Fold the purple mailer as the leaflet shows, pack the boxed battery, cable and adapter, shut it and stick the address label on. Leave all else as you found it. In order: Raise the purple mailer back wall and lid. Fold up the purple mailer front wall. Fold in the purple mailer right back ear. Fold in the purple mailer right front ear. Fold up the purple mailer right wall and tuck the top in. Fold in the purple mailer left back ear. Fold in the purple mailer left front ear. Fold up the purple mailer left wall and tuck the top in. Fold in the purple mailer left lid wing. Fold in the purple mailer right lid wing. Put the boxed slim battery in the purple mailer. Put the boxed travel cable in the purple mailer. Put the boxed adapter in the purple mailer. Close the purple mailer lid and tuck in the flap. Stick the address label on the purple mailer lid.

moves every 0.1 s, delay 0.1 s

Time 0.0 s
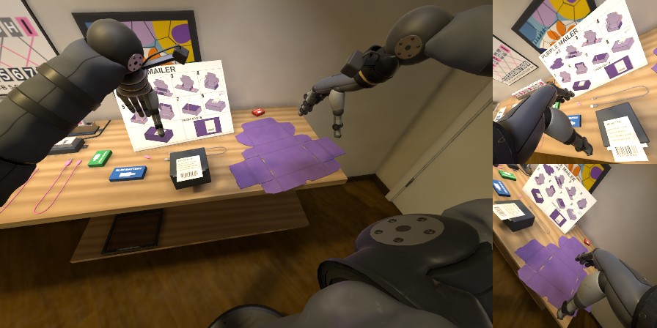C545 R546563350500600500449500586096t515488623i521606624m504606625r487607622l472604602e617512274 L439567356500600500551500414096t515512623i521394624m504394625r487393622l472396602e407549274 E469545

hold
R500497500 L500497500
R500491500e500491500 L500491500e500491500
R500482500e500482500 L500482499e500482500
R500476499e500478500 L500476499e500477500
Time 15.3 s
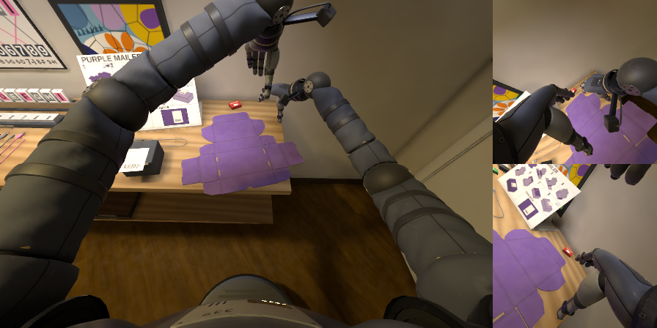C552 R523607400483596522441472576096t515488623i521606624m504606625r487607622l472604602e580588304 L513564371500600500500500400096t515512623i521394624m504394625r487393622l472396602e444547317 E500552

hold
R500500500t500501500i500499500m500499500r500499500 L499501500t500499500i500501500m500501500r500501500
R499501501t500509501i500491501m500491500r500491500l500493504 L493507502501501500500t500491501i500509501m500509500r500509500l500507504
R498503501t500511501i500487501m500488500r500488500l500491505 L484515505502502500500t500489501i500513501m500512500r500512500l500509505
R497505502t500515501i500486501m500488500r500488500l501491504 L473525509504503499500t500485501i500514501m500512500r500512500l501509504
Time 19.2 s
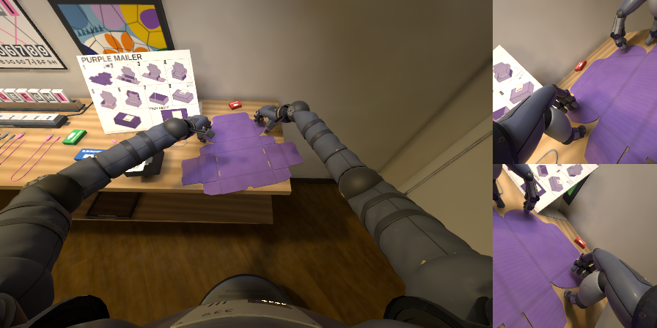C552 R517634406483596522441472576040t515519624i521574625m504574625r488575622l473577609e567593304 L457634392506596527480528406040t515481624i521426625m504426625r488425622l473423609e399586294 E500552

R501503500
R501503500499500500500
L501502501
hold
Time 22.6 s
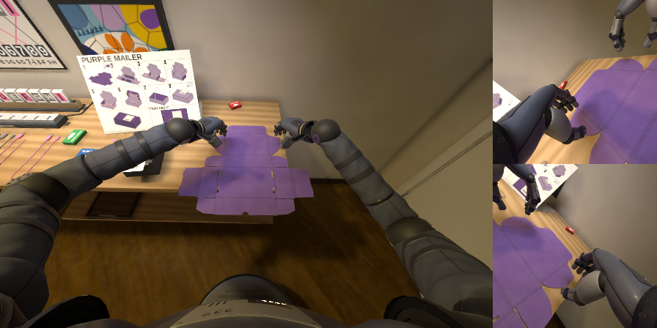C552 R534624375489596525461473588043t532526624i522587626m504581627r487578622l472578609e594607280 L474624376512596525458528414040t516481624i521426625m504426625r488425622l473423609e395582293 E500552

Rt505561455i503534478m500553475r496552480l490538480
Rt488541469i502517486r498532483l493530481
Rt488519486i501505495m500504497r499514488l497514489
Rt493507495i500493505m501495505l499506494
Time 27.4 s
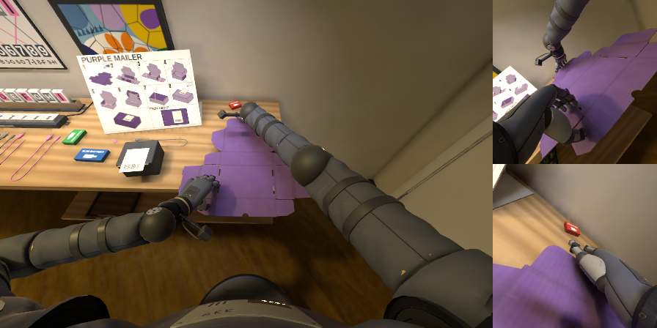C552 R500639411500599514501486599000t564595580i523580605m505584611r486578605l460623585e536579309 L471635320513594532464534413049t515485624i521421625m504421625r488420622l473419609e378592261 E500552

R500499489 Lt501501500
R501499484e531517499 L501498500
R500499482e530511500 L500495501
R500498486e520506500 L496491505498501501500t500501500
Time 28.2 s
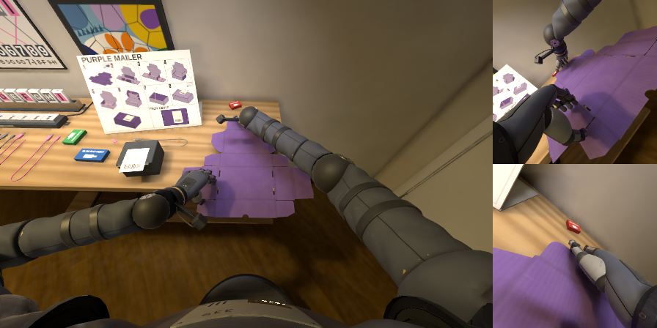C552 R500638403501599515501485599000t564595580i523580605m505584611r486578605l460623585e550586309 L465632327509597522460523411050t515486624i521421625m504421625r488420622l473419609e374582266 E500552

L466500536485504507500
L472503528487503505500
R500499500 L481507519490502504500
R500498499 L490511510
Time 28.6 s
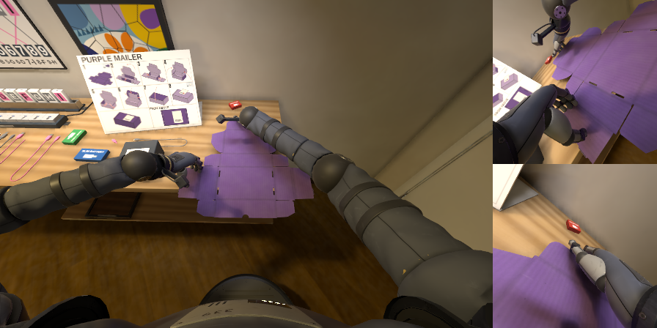C552 R500638403501599514501486599000t564595580i523580605m505584611r486578605l460623585e550586309 L452632339501600503455503411050t515486624i521421625m504421625r488420622l473419609e374575270 E500552

R500497499 L497513503
R501493496 L499512500500500500500
R500485493499500500500 L499512498m500499501
R500474492 L499513498t500499500
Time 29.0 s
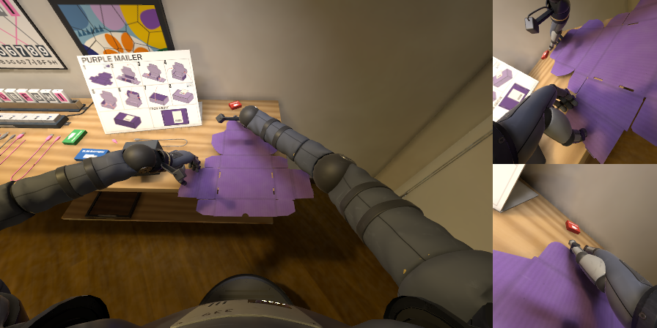C552 R500636402500599514501486599000t564595580i523581605m505584611r486579605l460623585e552586309 L450635342500600499454500411050t515486624i521422625m504422625r488420622l473419609e375575273 E500552

R498462490498500500500 Li500498501m500498501
R497456485497500500500
R497454482496500500500 Li500497501
R497455478495500500500e512484506 Lt500498500m500497501
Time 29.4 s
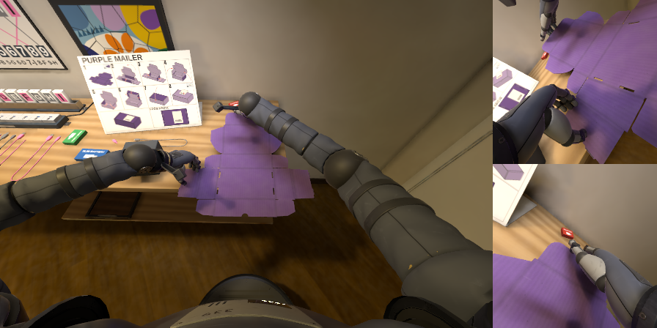C552 R499621397500599512501488599000t564595580i523581605m505584611r486579605l460623585e557583311 L450635342500600500454500411050t515487624i521423625m504422625r488420622l473419609e375575273 E500552

R497457474494500500500 L498513498498500501500t500498500i500496501
R496461470493500500500 Lm500497501
R496464467493500500500 Lt500497500m500496501
R496468463493500500500 Li500495501
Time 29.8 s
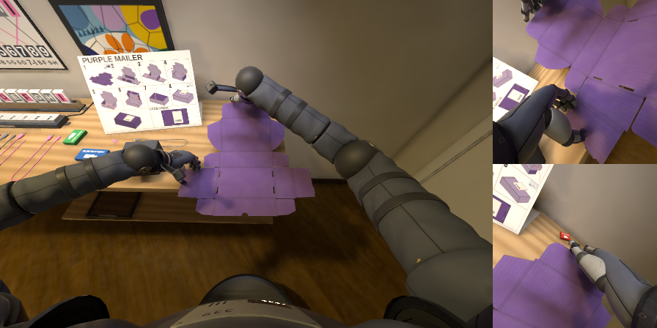C552 R498602385500600504501496600000t564595580i523581605m505584611r486579605l460623585e561578313 L449635342501600500453500412050t515487624i521422625m504422625r488420622l473419609e374575273 E500552

R496472461493500500500e507485504 Lt500497501
R496477458493500500500e512476506
R496481456492500499500e515470506 L499513499
R495486454492499499500e513470505 Li500495500
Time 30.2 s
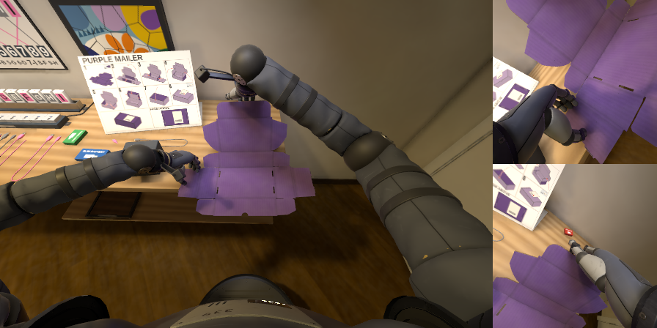C552 R497590367499600496501504600000t564595580i523581605m505584611r486579606l460623585e566571315 L449635342501600500453500412050t515486625i521422626m504420625r488420622l473419609e374575273 E500552

R494490453492500500500e513471503 Lt501498500
R494496452491500500500e511472502 Li500494500
R494501452490500500500e509472501 Lm499498501
R496507453489500500500e508472501
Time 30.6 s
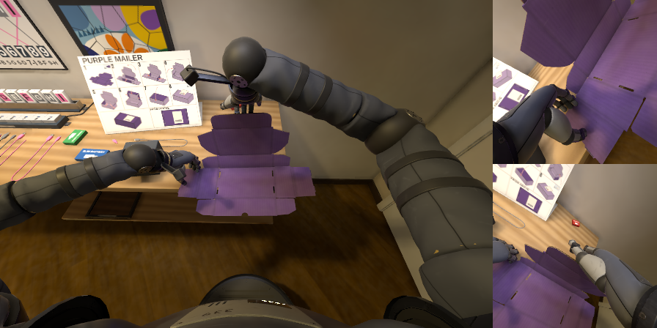C552 R495585345500599486501514599000t564595580i523580605m505584611r486579605l460623585e571559316 L449636342500600499453499412050t515486625i521422625m504420625r488420622l473419609e375575273 E500552

R497510456489500500500e507474500 Le500503501
R498511465491500500500e504480499
R498509477493500500500e504483499 Lt501498500i501495501
R499507489
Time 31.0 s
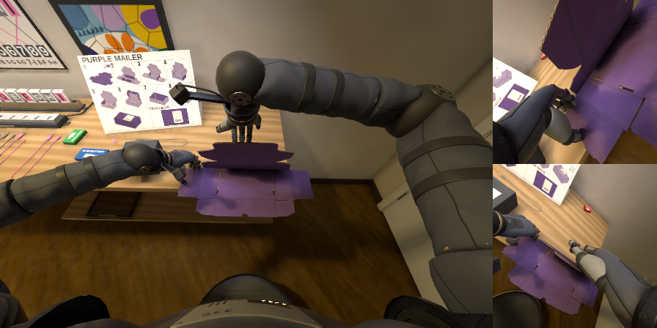C552 R494587325500596473501527596000t564595580i523580605m505584611r486579605l460623585e574548316 L450635342500600499453500412050t515486625i521421625m504420625r488420622l473419609e374574273 E500552

Lt501498499
hold
Lt502498499m500498501
hold
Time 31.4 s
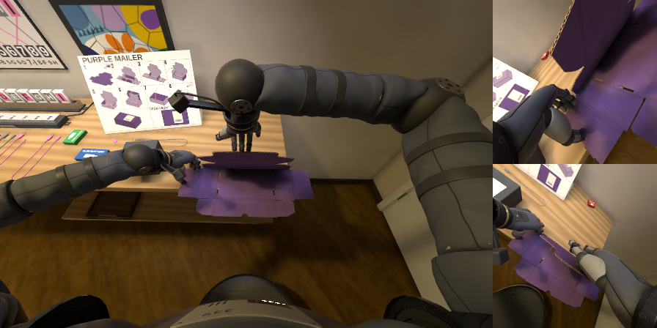C552 R494589322500595470501530595000t564595580i523580605m505584611r486578605l460623585e574546316 L450635342501600500453501412049t515485624i521421626m504420625r488420622l473419609e374574273 E500552

Lt501498500i501494500
R499502503 Lm500498501
R499502504
R499502504
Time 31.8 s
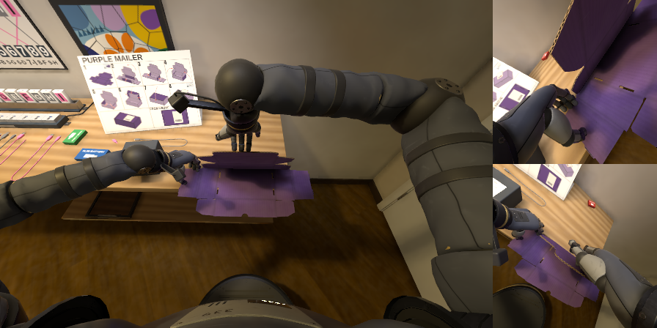C552 R494589322500595469501531595000t564595580i523580605m505584611r486578605l460623585e574546316 L450635342501600501453501412049t516485624i521421625m504420625r488420622l473419609e374574273 E500552

R499502503 Lt500499501
hold
Lm500499502
R500503502 Lt500500501
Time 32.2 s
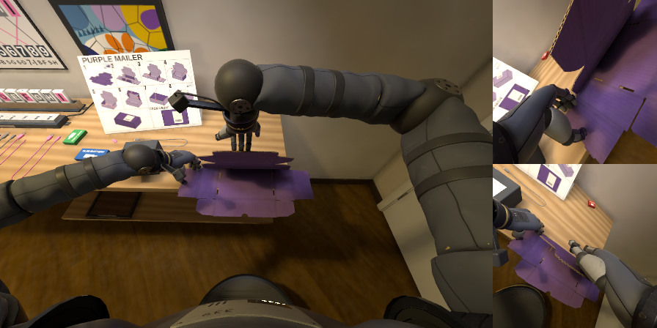C552 R494589322500595469501531595000t564595580i523580605m505584611r486578605l460623585e574546316 L450635342500600500453500412050t515485624i521420625m504420625r488420622l473419609e374574273 E500552

R500512501499501500500 Li500496500
R499523500498501500500
R499535502497500500500 Li499501500
R499544506497500500500 Li499504500
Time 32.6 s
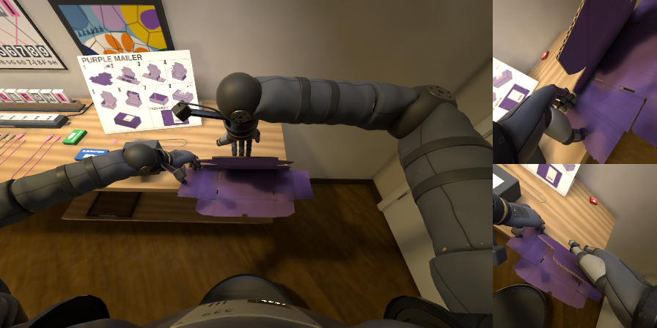C552 R494598322500594467501533594000t564595580i523580605m505584611r486578605l460623585e574552316 L450635343500600500453500412052t515486625i521416625m504421625r488420622l473419609e374574273 E500552

R500547513 Li500505500m500497501
R500545519500501500500
R500541522502501500500e501516498 Lt499500499
R500537522503500500500 Li500503500
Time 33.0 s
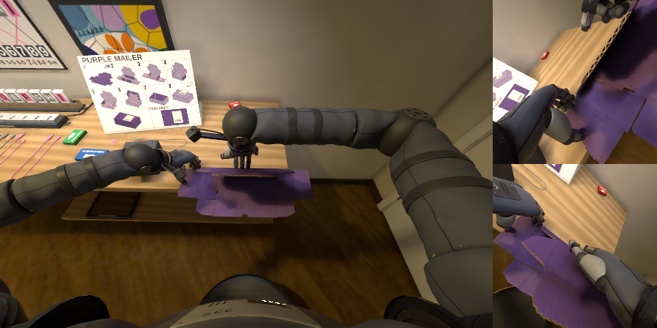C552 R494615327500594466502534594000t564595580i523580605m505584611r486578605l460623585e574560315 L450635343500600500453500412051t516486625i521419625m504422625r488420622l473419609e374574273 E500552

R500532519504500500500 Lm499496502
R500528513505500501500 Lt499499500i500504500
R499523506507500501500
R499520501507500500500
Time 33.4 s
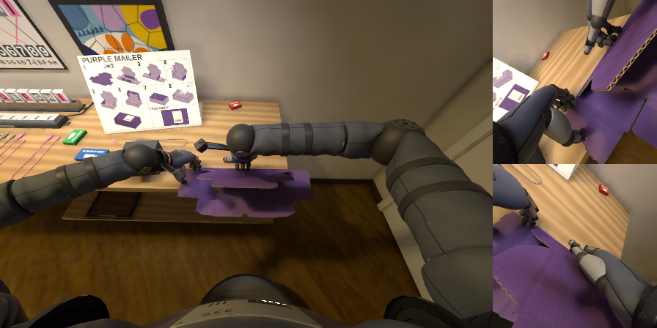C552 R494627334499596473502527596000t564595580i523580605m505581608r486578605l460623585e574566314 L450635343500600500453500412051t515486624i521419625m504422625r488420622l473419609e374575273 E500552

R499520498507500499500 Li500504500m500495501
R499521497506500499500
R500523495504500500500
R500525494503500500500 Li500504500
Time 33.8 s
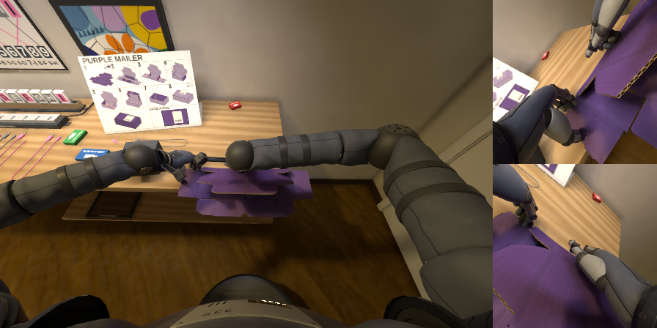C551 R494631336500599487502513599000t564595580i523580605m505576603r486578604l460623585e573568314 L449635343500600500453500412050t515485624i521420625m504421625r488420622l473419609e374575274 E500552

R500526493501500500500
R499526493499500500500
R500525493
R500524494495499500500e500508498 Lt500501501
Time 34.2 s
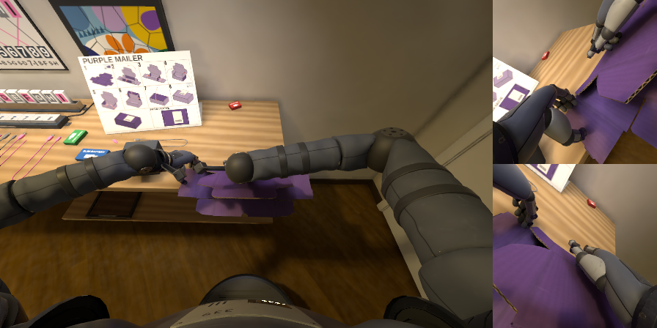C551 R494633336500600496503504600000t564595580i523580604m505576602r486578602l460623585e573570314 L449635343500600500454500411050t515485624i521420625m504420625r488420622l473419609e374575274 E500552

Re500507498 Li500505500
hold
Lm501497501
Lt500502500
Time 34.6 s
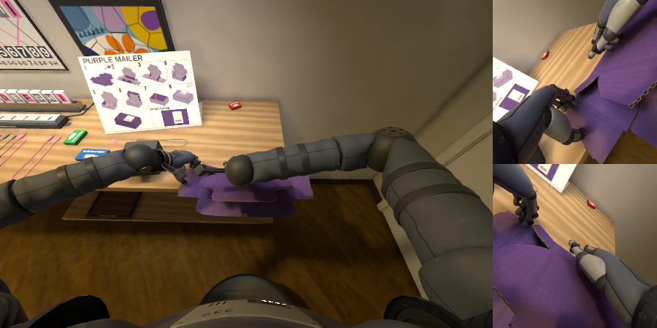C551 R494633335500600497502503600000t564595580i523580604m505576602r486577602l460623585e573570314 L449635343500600500454500411049t515484625i521420626m504420625r488420622l473419609e374575274 E500552

hold
Lt500503500i500505499
hold
hold
